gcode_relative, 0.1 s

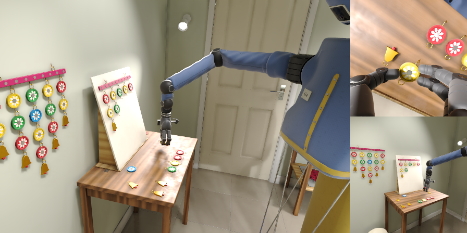R 709 -514 49, 3 0 -100, -17 99 0, 39, tips 0 -31 159, 15 30 160, -15 30 160. Base. Camera 770 806 720, -9 -93 -35, -100 7 6

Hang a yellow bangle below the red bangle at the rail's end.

G91 G1 X4.5 Y-4.1 Z27.0 A-1.0 B-3.1 C0.8 S24.2
M100 (index) 0.0 0.8 1.0
